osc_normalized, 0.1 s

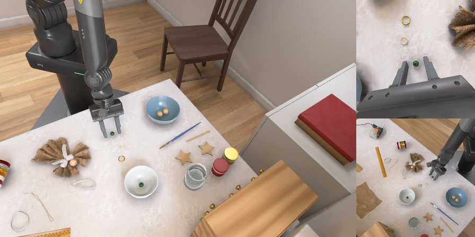R 403 371 17, 33 25 -91, 59 -81 0, 42. Camera 889 613 787, -63 -1 -78, -17 98 13

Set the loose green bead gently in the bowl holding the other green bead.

[-0.001, 0.002, 0.000, 0.000, 0.000, 0.000, 0.97]
